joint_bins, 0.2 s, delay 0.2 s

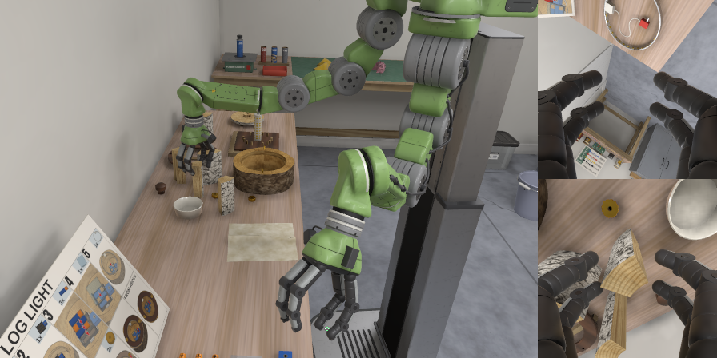R joints 1 29 29 38 140 119 92, 635 -205 110, 0 0 -100, 68 73 0, 55, tips 18 -36 146, 18 35 146, -18 35 147, -18 -35 147. L joints 53 -13 61 76 147 106 109, 407 620 252, 36 46 -81, -87 -14 -47, 51, tips 18 33 147, 18 -33 147, -18 -33 147, -18 33 147. Torso joints 829. Base. Camera 530 1109 779, -9 -87 -48, -100 9 3

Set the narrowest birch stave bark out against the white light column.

128 128 128 128 128 128 128 87 128 134 128 128 121 128 128 122 128 128 134 128 128 128 128 128 128 128 128 103 128 128 128 128 128 128 128 128 128 128 128 128 128 128 128 128
